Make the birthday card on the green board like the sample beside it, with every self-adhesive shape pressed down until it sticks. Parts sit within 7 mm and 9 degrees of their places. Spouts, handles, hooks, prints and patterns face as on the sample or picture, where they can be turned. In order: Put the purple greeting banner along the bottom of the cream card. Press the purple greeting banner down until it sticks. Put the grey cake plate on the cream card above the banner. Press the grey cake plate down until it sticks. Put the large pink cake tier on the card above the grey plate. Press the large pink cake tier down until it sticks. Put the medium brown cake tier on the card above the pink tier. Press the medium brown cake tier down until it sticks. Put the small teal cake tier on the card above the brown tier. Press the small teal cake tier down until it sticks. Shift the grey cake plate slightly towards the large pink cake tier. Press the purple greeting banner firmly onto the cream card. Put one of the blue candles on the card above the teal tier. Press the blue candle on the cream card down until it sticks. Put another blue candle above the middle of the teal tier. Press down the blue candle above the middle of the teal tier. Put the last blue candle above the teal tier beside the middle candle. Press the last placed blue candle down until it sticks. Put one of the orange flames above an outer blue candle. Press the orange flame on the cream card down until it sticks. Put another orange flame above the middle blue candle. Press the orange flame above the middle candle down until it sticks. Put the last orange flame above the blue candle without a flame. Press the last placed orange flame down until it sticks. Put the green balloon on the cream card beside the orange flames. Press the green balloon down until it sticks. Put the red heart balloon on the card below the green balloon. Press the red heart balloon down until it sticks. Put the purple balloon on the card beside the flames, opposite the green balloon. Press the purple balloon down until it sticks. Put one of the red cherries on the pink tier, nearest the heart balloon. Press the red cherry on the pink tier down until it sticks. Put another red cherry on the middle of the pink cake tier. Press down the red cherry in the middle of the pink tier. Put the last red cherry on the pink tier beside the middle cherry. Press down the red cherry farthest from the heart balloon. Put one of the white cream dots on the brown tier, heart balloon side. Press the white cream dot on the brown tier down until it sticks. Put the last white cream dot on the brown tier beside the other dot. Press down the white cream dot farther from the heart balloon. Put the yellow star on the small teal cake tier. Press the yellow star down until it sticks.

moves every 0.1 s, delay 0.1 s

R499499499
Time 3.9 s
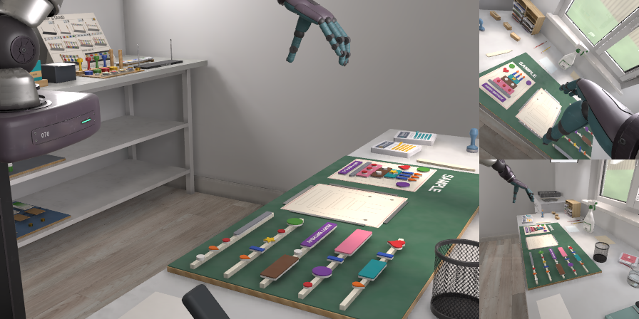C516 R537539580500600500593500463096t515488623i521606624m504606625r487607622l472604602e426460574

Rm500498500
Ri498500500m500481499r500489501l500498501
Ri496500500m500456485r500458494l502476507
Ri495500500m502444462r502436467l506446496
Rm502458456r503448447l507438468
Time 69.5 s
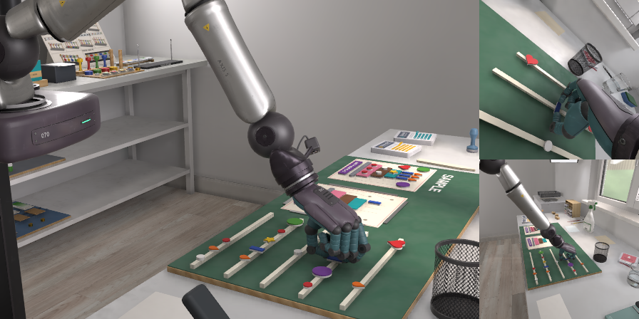C516 R535611483500600500585500448012t517526607i518563608m507544574r490540566l479539560e468486521

Rt500506499i500497498m500500497r500500497l500500497
R499498500l501500497
R499493501i501495498m500500497r500500497
R501487505i501495498m500500497r500500497l501501497
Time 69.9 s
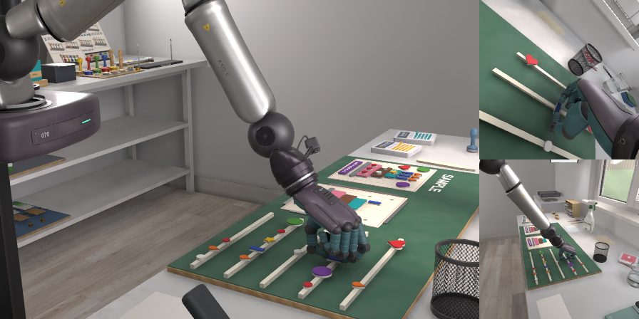C516 R535611483500600500585500448012t517527607i518563608m507544572r490540563l479539557e468486521

R506484517m500500497
R512485531501500501500m500500497r500500497
R519490546m500500497r500501497l500500498
R523494556501500502500
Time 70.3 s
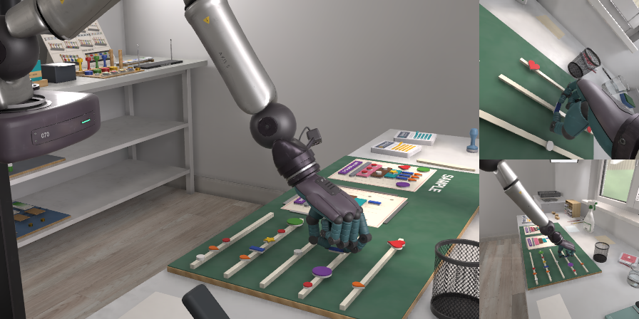C516 R537607487500600501585500448012t518527608i518563608m507544568r490540561l479540555e467484525

R525497561501500502500m500500497l500501498
R526498563501500502500
R526499564501500502500m500501498r500501499
R526499564501500502500
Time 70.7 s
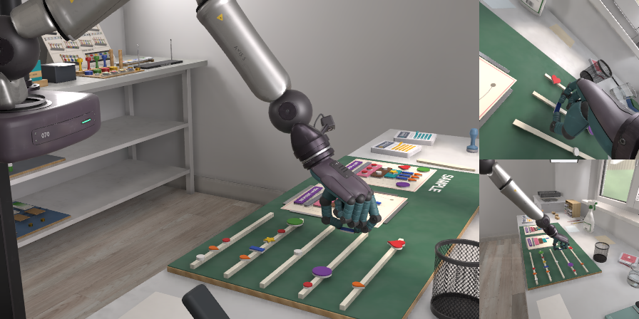C516 R544606505498600502585503448012t518527608i518563608m507544565r490541558l479540553e468487542

R525499564501500502500
R525499564501499502500
R525499564501499502500
R525500563502500502500
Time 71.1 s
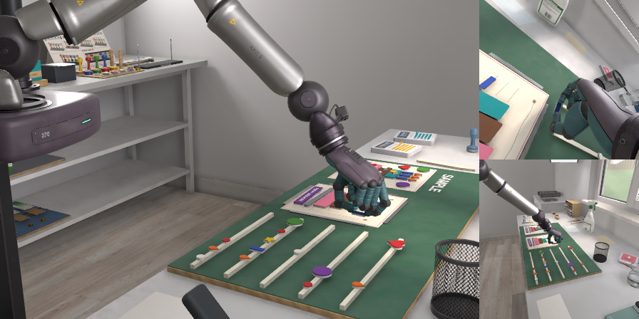C516 R554606528495600503585506448012t518527608i518563608m507545564r490542558l479541552e467496560

R523503558
R520507551502500502500
R514512537
R509516524
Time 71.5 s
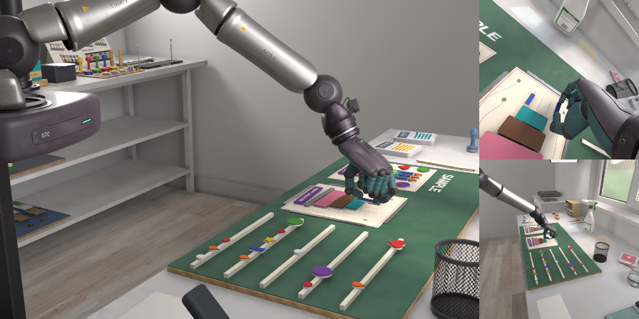C516 R560607544493600504585508448012t518527608i518563608m507545564r490542558l479541552e467503566

R504515512
R502511505501500500500
R500506501
hold
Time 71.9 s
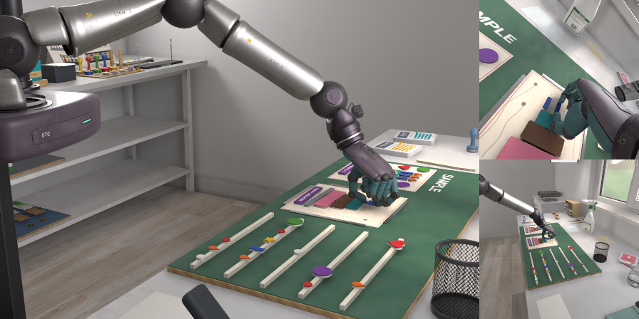C516 R563612550492600505585510448012t518527608i518563608m507545564r490542558l479541552e468509568

R499500499500500500500
hold
hold
hold
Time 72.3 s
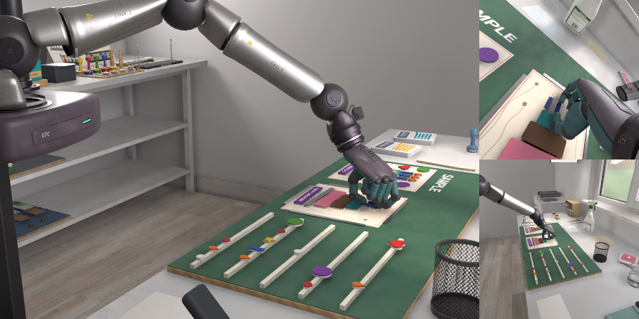C516 R563613550492600505585510448012t518527608i518563608m507545564r490542558l479541552e468510568

Rt499502499i500498499
R499498499t500499500i500499500
R499495499501500501500t500498500i500502500
R497492500502500502500t500495500i500505500
R489491506502500504500i499507500m500500502r500500501l500500501
